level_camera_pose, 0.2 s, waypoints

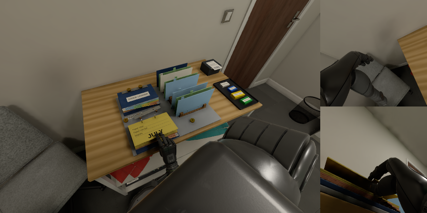R -7 602 304, -38 8 92, 3 -99 10, 1, tips 14 38 125, 24 54 126, 6 56 125, -10 42 56, -22 42 51. L -465 222 235, 0 100 0, 62 0 -79, 96, tips 15 12 123, 21 -106 124, 4 -106 125, -13 -107 122, -28 -104 102. Base. Head -38 50. Camera 663, 0 77 64, 100 0 0
R498651326462508592503401510001t500500500i500500500m500500500r500500500l500500500 L384555309500600500562500421096t500500500i500500500m500500500r500500500l500500500 B500500500 E500500

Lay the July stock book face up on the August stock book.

R499650325462508592503401510005t500499500i500503500m500503500l501499501
